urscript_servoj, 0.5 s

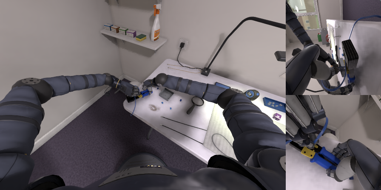R joints 63 35 -80 93 46 -54 39, 591 -89 765, 0 1 -100, 89 45 0, 38, tips 14 23 124, 21 76 126, 3 76 127, -12 76 121, -28 87 110. L joints 83 25 -115 68 -4 58 7, 546 -20 815, 31 -77 -56, 89 45 -13, 0, tips 16 -40 124, 18 -51 125, 7 -45 62, -10 -43 56, -22 -42 51. Torso joints 615. Base. Head -6 52. Camera 125 -7 1320, 62 -6 -78, -10 -100 0
servoj([1.1038, 0.6159, -1.3979, 1.6311, 0.8082, -0.9465, 0.6729]) # right
rq_move(153) # right
set_thumb([0.014, 0.023, 0.124]) # right
set_index([0.021, 0.076, 0.126]) # right
set_middle([0.003, 0.076, 0.127]) # right
set_ring([-0.012, 0.076, 0.121]) # right
set_little([-0.028, 0.087, 0.110]) # right
servoj([1.4465, 0.4290, -2.0086, 1.1928, -0.0775, 1.0066, 0.1278]) # left
rq_move(255) # left
set_thumb([0.016, -0.040, 0.124]) # left
set_index([0.018, -0.051, 0.125]) # left
set_middle([0.007, -0.045, 0.062]) # left
set_ring([-0.010, -0.043, 0.056]) # left
set_little([-0.022, -0.042, 0.051]) # left
set_torso([0.615])
set_base([0.000, 0.000, 0.0000])
set_head([-0.0986, 0.9015])

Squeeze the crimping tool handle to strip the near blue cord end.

servoj([1.0985, 0.6128, -1.4019, 1.6251, 0.7987, -0.9474, 0.6788]) # right
rq_move(192) # right
set_thumb([0.017, 0.064, 0.106]) # right
set_index([0.021, 0.066, 0.124]) # right
set_middle([0.005, 0.045, 0.114]) # right
set_ring([-0.012, 0.074, 0.121]) # right
set_little([-0.028, 0.088, 0.110]) # right
servoj([1.4496, 0.4314, -2.0089, 1.1977, -0.0771, 1.0056, 0.1294]) # left
set_thumb([0.017, -0.058, 0.117]) # left
set_index([0.019, -0.036, 0.118]) # left
set_middle([0.007, -0.046, 0.062]) # left
set_base([0.000, 0.000, 0.0004])
